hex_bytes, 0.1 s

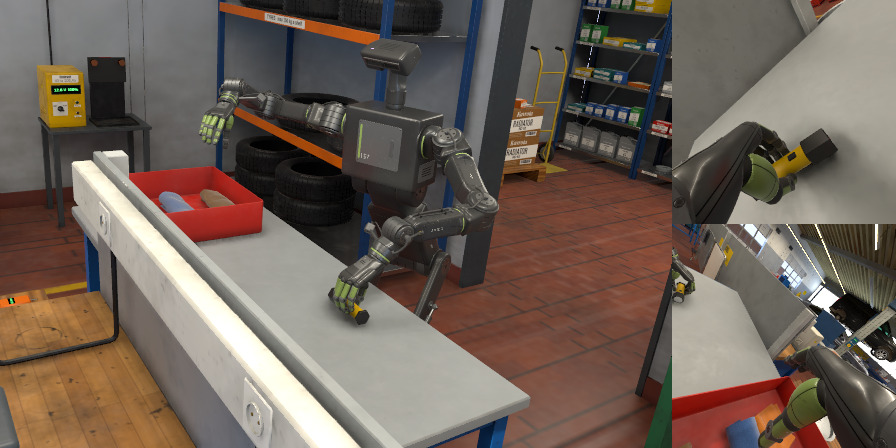R -325 535 2043, -8 94 -33, -19 -34 -92, 96, tips 15 -12 123, 21 105 125, 3 107 125, -13 107 122, -28 104 102. L 99 790 1509, -3 100 -2, 88 3 48, 24, tips 15 -30 123, 21 -68 125, 4 -69 124, -13 -69 122, -27 -67 109. Base. Camera 1670, 3 36 93, 100 -8 0

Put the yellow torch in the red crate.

8008008008008008000008008008008008008008008008008008008008008008008247F278D7FE7FF7F2E68800800800800800800800800800800800800800800800800800800
